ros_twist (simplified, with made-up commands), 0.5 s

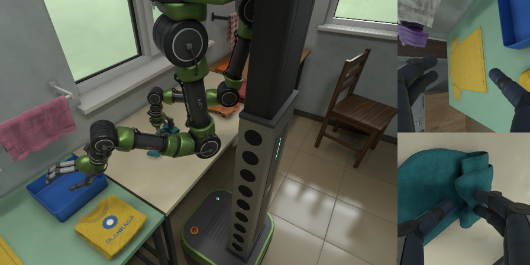R 422 -31 184, -3 -49 -87, -7 -87 49, 25, tips 0 -22 145, 12 21 147, -12 20 147. L 333 562 387, 57 69 -44, -14 -45 -88, 70, tips 0 44 146, 12 -44 147, -12 -43 147. Base. Camera -326 715 979, 46 -64 -62, -82 -57 -3

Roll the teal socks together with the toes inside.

right_twist: {linear: {x: 0.001, y: 0.014, z: 0.000}, angular: {x: 0.32, y: -0.02, z: 0.00}}
right_gripper: {position: 0.036}
right_thumb: {thumb_x: 0.000, thumb_y: -0.006, thumb_z: 0.000}
right_index: {index_x: 0.000, index_y: 0.007, index_z: 0.000}
right_middle: {middle_x: 0.000, middle_y: 0.007, middle_z: 0.000}
left_twist: {linear: {x: 0.000, y: 0.000, z: 0.000}, angular: {x: 0.00, y: 0.00, z: 0.00}}
left_gripper: {position: 0.070}
left_thumb: {thumb_x: 0.000, thumb_y: 0.000, thumb_z: 0.000}
left_index: {index_x: 0.000, index_y: 0.000, index_z: 0.000}
left_middle: {middle_x: 0.000, middle_y: 0.000, middle_z: 0.000}
cmd_vel: {linear: {x: 0.000, y: 0.000}, angular: {z: 0.000}}
